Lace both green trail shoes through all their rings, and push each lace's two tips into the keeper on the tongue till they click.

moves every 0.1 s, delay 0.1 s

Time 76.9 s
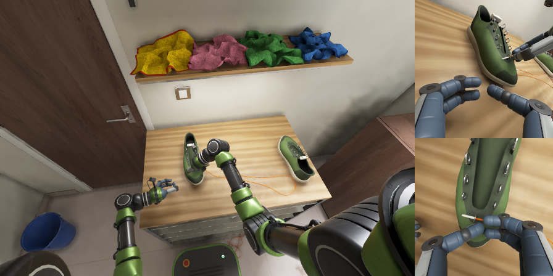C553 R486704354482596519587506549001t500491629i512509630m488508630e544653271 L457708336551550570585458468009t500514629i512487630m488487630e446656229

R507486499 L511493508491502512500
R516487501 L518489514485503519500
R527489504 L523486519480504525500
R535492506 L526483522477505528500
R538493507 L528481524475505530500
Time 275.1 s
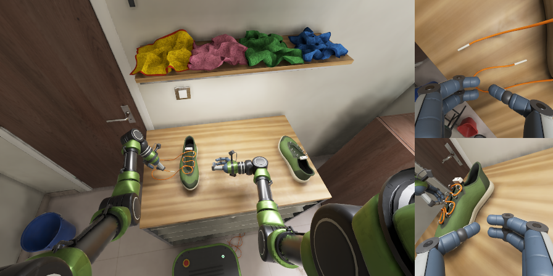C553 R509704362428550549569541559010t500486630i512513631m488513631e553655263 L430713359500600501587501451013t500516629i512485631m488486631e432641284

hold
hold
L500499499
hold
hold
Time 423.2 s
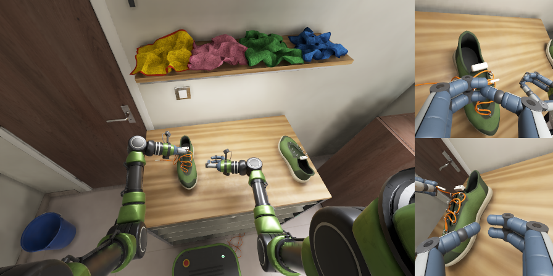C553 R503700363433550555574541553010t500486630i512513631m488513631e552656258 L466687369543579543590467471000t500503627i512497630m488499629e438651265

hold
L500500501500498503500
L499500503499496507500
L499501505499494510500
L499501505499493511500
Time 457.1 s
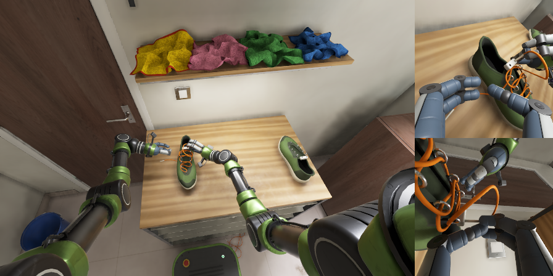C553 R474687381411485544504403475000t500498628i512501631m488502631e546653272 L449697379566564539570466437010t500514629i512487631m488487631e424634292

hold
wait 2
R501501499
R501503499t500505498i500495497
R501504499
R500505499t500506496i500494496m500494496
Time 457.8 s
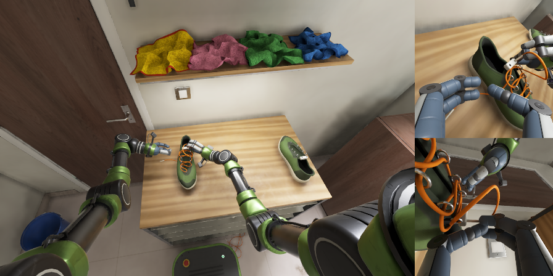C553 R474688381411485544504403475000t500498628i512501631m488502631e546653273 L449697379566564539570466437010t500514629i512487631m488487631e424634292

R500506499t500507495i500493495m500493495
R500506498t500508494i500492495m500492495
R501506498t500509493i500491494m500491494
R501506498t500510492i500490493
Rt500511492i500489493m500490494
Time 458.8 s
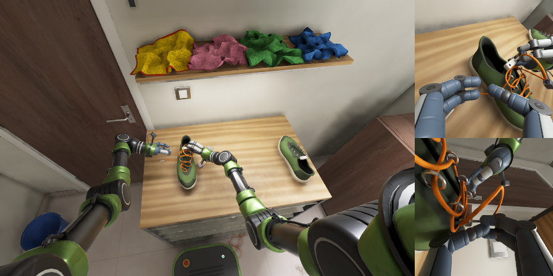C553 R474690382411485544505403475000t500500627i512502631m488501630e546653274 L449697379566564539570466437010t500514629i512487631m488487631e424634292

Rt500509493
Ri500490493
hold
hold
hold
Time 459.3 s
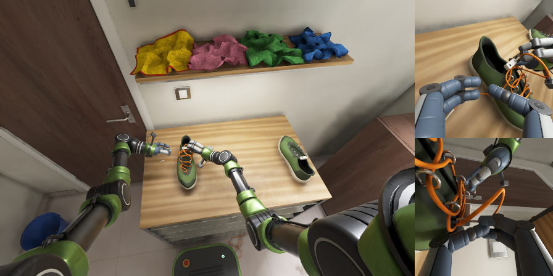C553 R474689381411485544504403475000t500500627i512500630m488501630e546653273 L449697379566564539570466437010t500514629i512487631m488487631e424634292

L496498498504504504500t500502500i500499500m500499500
Rt500503496i500496496m500495496 L490498498510509509500
R500500499t500493500i500507499m500506499 L483497497519515517500i500499500m500499500
R501500498t500486502i500514500m500512500 L477497496526521524500
R504500497t500486503i500514501m500512501 L473497496531526531500
R509500494t500490503 L473498496533530535500
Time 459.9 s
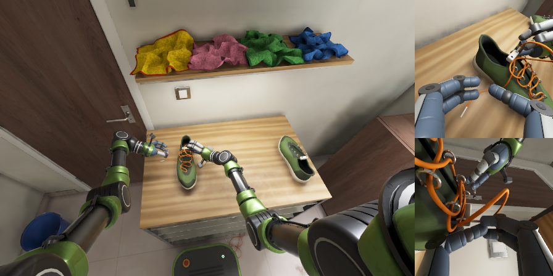C553 R474689381411485544504403475000t500494627i512505629m488506629e546653273 L444697378562567542564488424013t500516630i512486631m488486631e425636290

R518501490i500504501 L477500497529535538500
R525501487499500500500t500498501i500501500 L483503498523539539500
R531501485493500501500t500499500 L488504500515542539500
R532501484485499502500 L492507501508544537500
R526501487477499503500 L496508502505546535500
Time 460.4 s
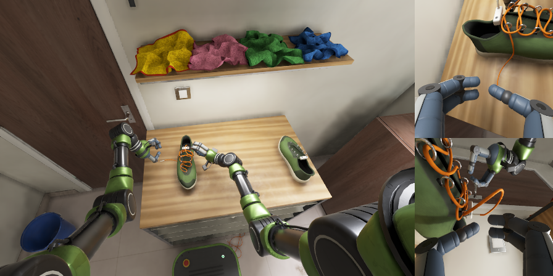C553 R481690378411486544504403477013t500484630i512515631m488514631e548654268 L435698378547578542512542410013t500516630i512486631m488486631e429639286

R519501491472499503500 L499510501503548533500
R512502494469500504500 L501511501503549531500
R508502495467501504500 L502512501503551529500
R505502496467502504500 L503512501502552526500
R504501497467503504500 L504513501501554524500
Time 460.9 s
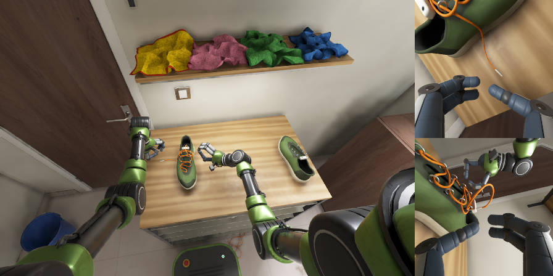C553 R488691374412498547510402515013t500484629i512514631m488514631e550655267 L433703378529593522437536432013t500516630i512486631m488486631e437636292

R503501498468505504500 L505514500500555522500
R503502498468506505500 L505514501499555521500
R502502498468507505500 L505514500498552518500
R501502498468508505500 L504513500496548516500
R501502498468509505500 L503510500496539512500
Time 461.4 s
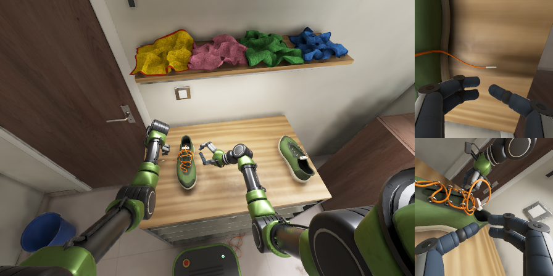C553 R490692374415515550519419556013t500484629i512514631m488514631e550654271 L435709379511599507401511498013t500516630i512486631m488486631e444638289

R501502498469510506500 L503507500497530509500
R500502498470511506500 L501505499498518505500
R500501498470512506500
R500501499470513506500
R500502499471514506500 L500499499500501500500
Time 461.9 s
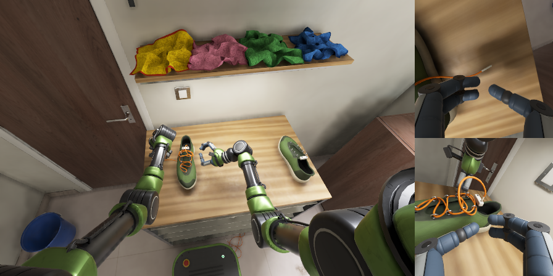C553 R490694373420531552534452581013t500484629i512514631m488514631e550653273 L435712379500600500407500537013t500516630i512486631m488486631e446640287

R500502499472515506500
R500502498472516507500
R500502498473517507500
R500502498473518507500
R500502498474519507500
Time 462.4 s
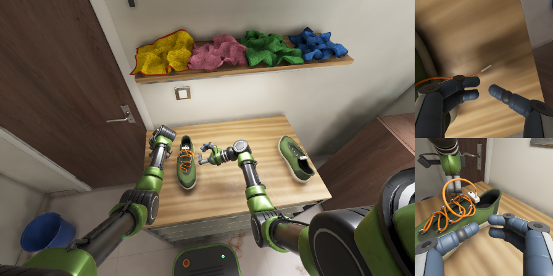C553 R490695373428545553555490583013t500484629i512514631m488514631e549653273 L435712379500600500407500537013t500516630i512486631m488486631e446640287

R500501498475520507500
R500501499475521507500
R500502499477521506500
R500502498480519506500
R500501498484517505500
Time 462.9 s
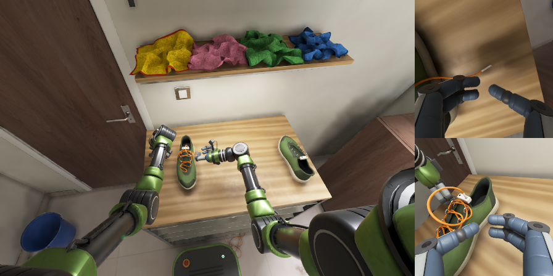C553 R491696373438558553575523562013t500484629i512514631m488514631e549654270 L435712379500600500407500537013t500516630i512486631m488486631e446640287

R500500498489511503500
hold
hold
R500500500500501500500
hold
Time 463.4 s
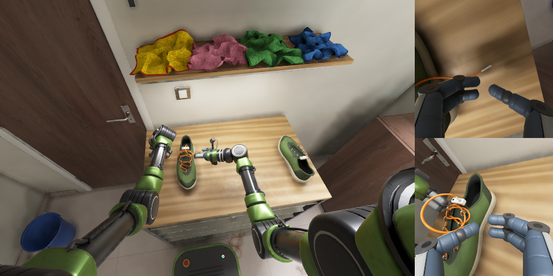C553 R491697373444564553582534546013t500484629i512514631m488514631e549654267 L435712379500600500407500537013t500516630i512486631m488486631e446640287

hold
hold
L502508497500502500500t500499499i500501499m500501499
L503517496500503500500t500495497i500504498m500504498
L504524495500504500500t500498499i500501499m500501499
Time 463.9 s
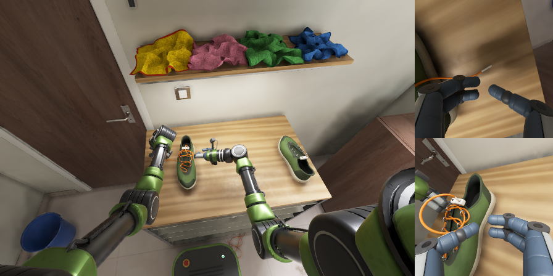C553 R491697373444564553582534546013t500484629i512514631m488514631e549654267 L435714379500600500408500538012t500515629i512486630m488486630e446640287

L504526496t500495498i500504499m500503499
L503522497501503500500t500500502i500500501m500500501
L501517498t500499500i500501500m500502500
L500513498t500502502i500499501m500500501
L500511498500500500500t500501501
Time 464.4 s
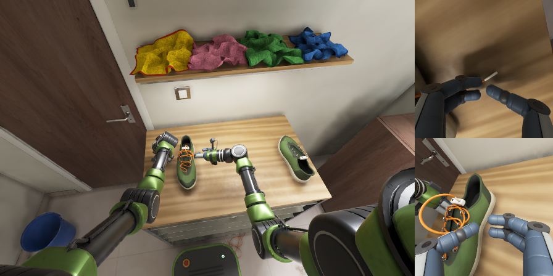C553 R491697373444564553582534546013t500484629i512514631m488514631e549654267 L437723378500600500409500542006t500512628i512489630m488489630e447639288

Lm500499501
L500503499
hold
R500499499
hold
hold
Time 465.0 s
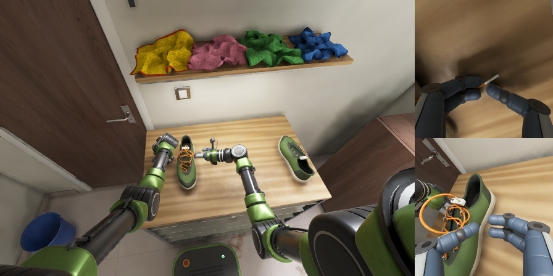C553 R491697374444564553582534546013t500484629i512514631m488514631e549654267 L437725378500600500409500542007t500513629i512488630m488489630e447638290

Lt500496501i500505501m500504501
Li500505500
Lt500496501i500505500m500505500
Lt500496501i500506500m500506500
Lt500495501i500505500m500505500
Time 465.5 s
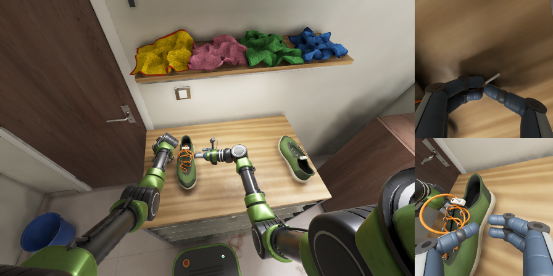C553 R491697373444564553582534546013t500484629i512514631m488514631e549654267 L437725378500600500409500542000t500509629i512493631m488492631e447638290

Li500505500m500505500
Lt500495500i500504499m500505499
Lt500496497i500505497m500504497
Lt500491493i500508495m500508495
Lt500487490i500511493m500511493
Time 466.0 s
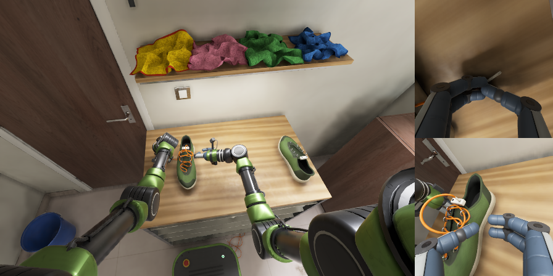C553 R491697373444564553582534546013t500484629i512514631m488514631e549654267 L436725378500600500409500542000t500504630i512497632m488497631e447638290

hold
Lt500489492
hold
hold
L500498498
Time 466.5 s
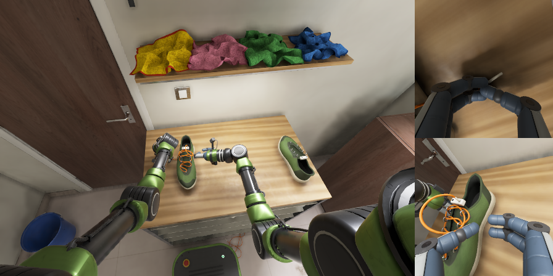C553 R491697373444564553582534546013t500484629i512514631m488514631e549654267 L437725378500600500409500542000t500503628i512498631m488499630e447638290

L500493498
L501487499502499498500m500508495
L503480499504496494500
L505474498508493487500
L508467497512489478500
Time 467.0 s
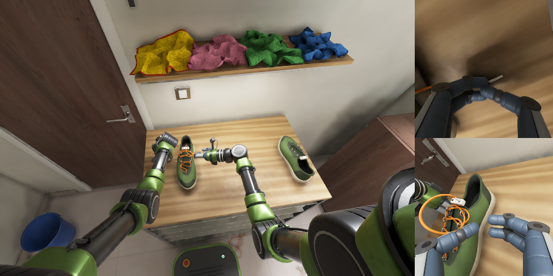C553 R491697373444564553582534546013t500484629i512514631m488514631e549654267 L437722378502600502409501541000t500503628i512498631m488499630e447640287

L511462498515486471500
L513459498516484467500
L514459498516484465500
L515461497514484463500
L515464497513485461500
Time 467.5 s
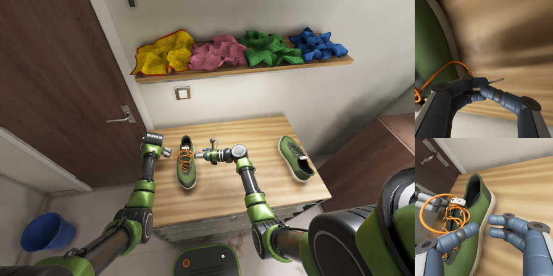C553 R491697373444564553582534546013t500484629i512514631m488514631e550655267 L442708378536590524408530526000t500503628i512498631m488499630e442647274

L515467497512486460500
L516470496511488460500
L516472496510490459500
L516475496509492458500
L516477496508493458500
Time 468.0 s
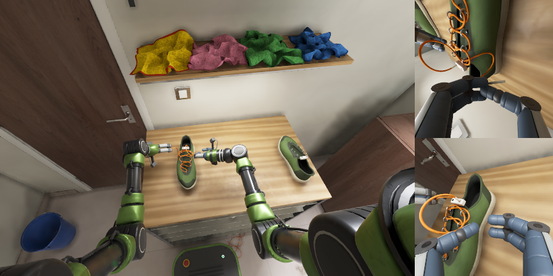C553 R491697373444564553582534546013t500484629i512514631m488514631e550654267 L450694378570555546432571518000t500503628i512498631m488499630e438651263

L517479496507495458500
L518481497506496459500
L520483500506498462500
L525486505505499468500
L527491510504500477500
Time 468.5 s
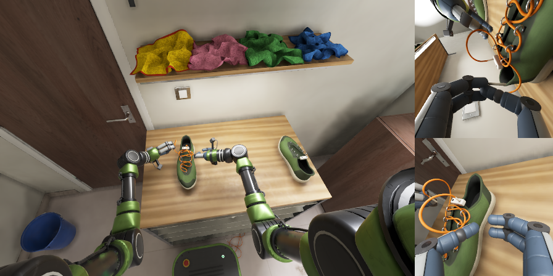C553 R491697374444564553582534546013t500484629i512514631m488514631e550654267 L457685377583505555480595522000t500503628i512498631m488499630e436652260

L527497513
L522500511501500494500
L514501507
hold
hold
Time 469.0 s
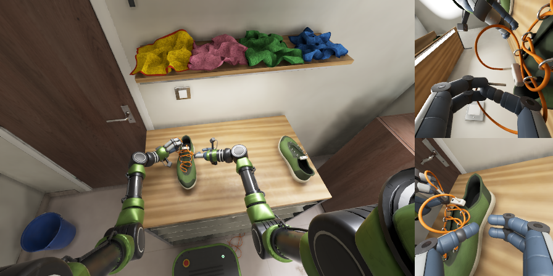C553 R491697373444564553582534546013t500484629i512514631m488514631e549654267 L467683381582486555500597525000t500503628i512498631m488499630e437651264

hold
hold
hold
L500502498501501497500
L500505497503501494500
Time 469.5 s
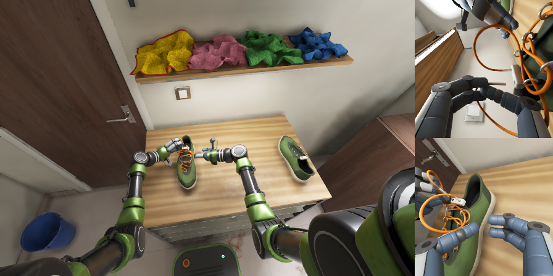C553 R491697373444564553582534546013t500484629i512514631m488514631e550654267 L467683382582486555500597525000t500503628i512498631m488499630e437651264

L499508497504501492500
L498508497504500492500
L498506497
hold
L500501498501500499500
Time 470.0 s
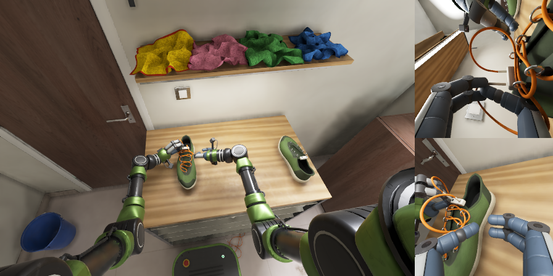C553 R491697373444564553582534546013t500484629i512514631m488514631e550654267 L467685381581476554509595529000t500503628i512498631m488499630e436650267

hold
hold
hold
L501500500496500501500
L501500500492500503500
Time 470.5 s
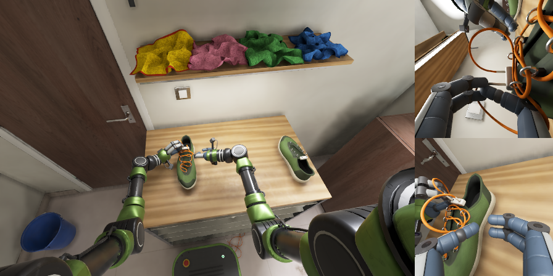C553 R491697373444564553582534546013t500484629i512514631m488514631e550654267 L467686381581475553510595530000t500503628i512498631m488499630e436650267

L501502500492500503500
L501503499
L501505499
L501504499t500491494i500509495m500507496
L500503499t500494497i500506497m500504498
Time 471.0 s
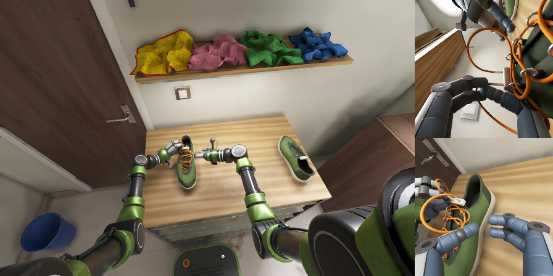C553 R491697374444564553582534546013t500484629i512514631m488514631e549654267 L467687381581481555507597523000t500503628i512498631m488499630e436650267

Lt500494496i500507496m500505497
Lt500492495i500508495m500507496
Lt500491494i500509494m500508495
Lt500490492i500510493m500509494
Li500511493
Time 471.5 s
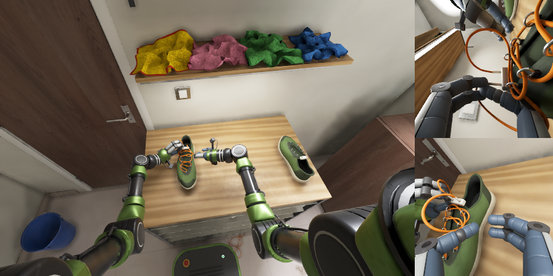C553 R491697374444564553582534546013t500484629i512514631m488514631e549654267 L467688381581481555507597523000t500502628i512497631m488498630e436650267

L500499498t500490492
L500495498m500509494
L500490499
L500487499t500492494i500508495m500508495
L500488499t500491494i500509495m500509495
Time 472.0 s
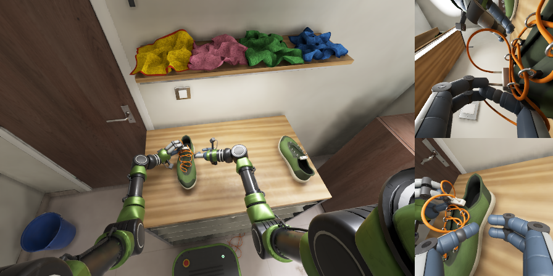C553 R491697373444564553582534546013t500484629i512514631m488514631e550654267 L467687381581482555507597522000t500502627i512499630m488499630e436650266

Lt500491493i500509494
Lt500490493
hold
Lm500509494
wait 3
L501498499
hold
hold
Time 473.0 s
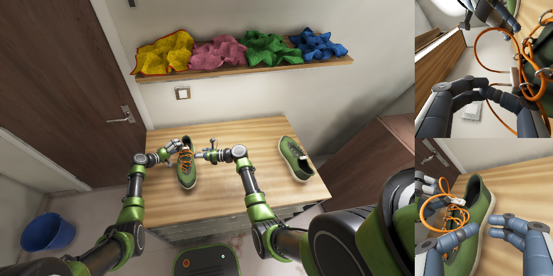C553 R491697373444564553582534546013t500484629i512514631m488514631e550654267 L467684381581482555507597522000t500502628i512499630m488499630e437651266

hold
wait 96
Lt500495495i500505495m500505496
Lt500503500i500497499m500497499
Lt500510501i500490500m500490500
Lt500510502m500490501
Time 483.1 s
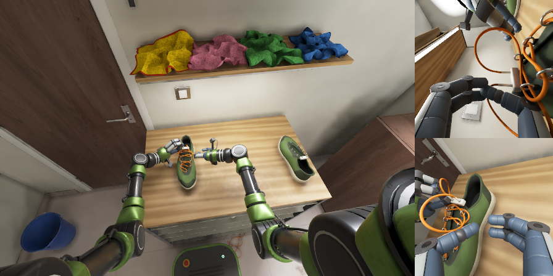C553 R491697373444564553582534546013t500484629i512514631m488514631e550654267 L467684381581482555507597522000t500504627i512497630m488497630e437651265

Li500493501
hold
hold
hold
L499501498
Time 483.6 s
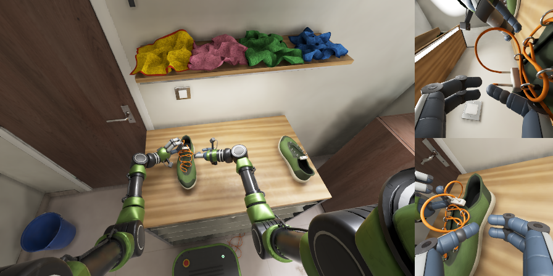C553 R491697373444564553582534546013t500484629i512514631m488514631e550654267 L467684381581482555507597522007t500513629i512489631m488488631e437651265

L498503497
L497504496501500501500
L497505496502499503500
L498505497503499505500
L499504498504499507500
